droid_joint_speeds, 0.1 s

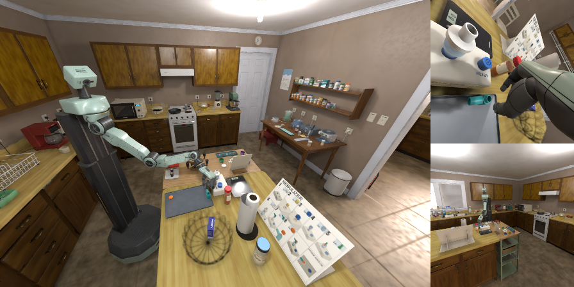R joints -14 43 64 -27 -73 7, 834 93 1016, 3 -36 -93, 100 0 3, 21, tips 19 28 148, 20 84 150, 8 52 89, -13 49 80. Torso joints 722. Base. Camera 1127 -621 1822, -28 83 -49, 94 33 1

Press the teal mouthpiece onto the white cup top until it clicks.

[0.00, -0.05, -0.10, -0.02, 0.13, 0.07, 0.82, 0.000, 0.000, 0.000, 0.000, 0.000, 0.000, 0.000, 0.000, 0.000, 0.000, 0.000, 0.000, 0.000, 0.000, 0.000, 0.00]
